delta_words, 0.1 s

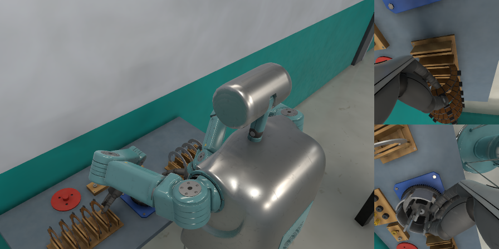R 3 1001 910, -93 29 24, 26 95 -15, 20, tips 15 29 124, 21 66 125, 4 62 125. L -217 1018 751, -36 21 -91, 37 -86 -34, 7, tips 15 -32 124, 16 -64 125, 6 -44 73. Base. Camera 1142, 5 62 79, 100 -9 0

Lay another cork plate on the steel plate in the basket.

R right 8 up 15 away 14 tipnear 5 cw 6 tipright 1 close 2t500500500i500498501m500501500 L right 0 close 7t501484495i502514495m500500497
